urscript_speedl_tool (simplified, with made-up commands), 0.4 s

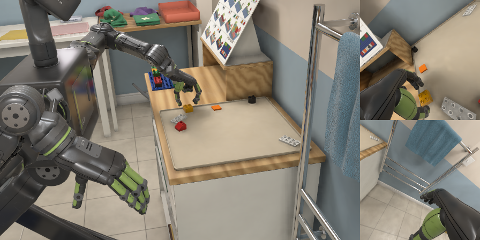R -153 436 535, 0 100 0, 100 0 0, 96, tips 15 -12 123, 21 106 124, 4 106 125, -13 107 122, -28 104 102. L -12 632 1343, -1 100 0, -95 -1 -32, 46, tips 15 -16 124, 24 -77 125, 6 -78 125, -10 -40 66, -21 -39 60. Base. Camera 679, -3 47 88, 100 6 0

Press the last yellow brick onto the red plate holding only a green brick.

right: speedl(in_tool([0.000, 0.000, 0.000, 0.00, 0.00, 0.00]), a=5)
right: rq_move(0)
right: set_thumb([0.000, 0.000, 0.000])
right: set_index([0.000, 0.000, 0.000])
right: set_middle([0.000, 0.000, 0.000])
right: set_ring([0.000, 0.000, 0.000])
right: set_little([0.000, 0.000, 0.000])
left: speedl(in_tool([-0.006, -0.003, 0.018, 0.00, 0.00, 0.00]), a=5)
left: rq_move(151)
left: set_thumb([0.000, -0.014, 0.000])
left: set_index([0.000, 0.012, 0.000])
left: set_middle([0.000, 0.013, 0.000])
left: set_ring([0.000, 0.000, 0.000])
left: set_little([0.000, 0.000, 0.000])
set_base([0.000, 0.000, 0.000])
